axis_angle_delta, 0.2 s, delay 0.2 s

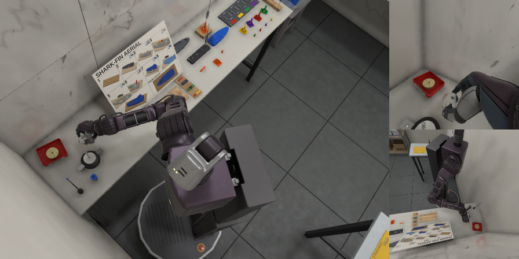R 397 -351 125, 36 24 -90, 56 -83 0, 20, tips 13 16 104, 12 61 105, 5 37 54, -8 33 49, -18 33 45. Base. Camera 206 175 1389, -20 -34 -92, -96 25 12

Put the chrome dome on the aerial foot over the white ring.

position: -0.6 5.5 0.6; rotation: 0.11 -0.14 -0.98 1.5; gripper: 0.6; thumb: 0.1 1.4 -0.3; index: 0.2 -1.4 -0.3; middle: 0.0 0.1 -0.1; ring: 0.0 0.1 -0.2; little: 0.0 0.1 -0.2
base: 0.0 0.0 0.0
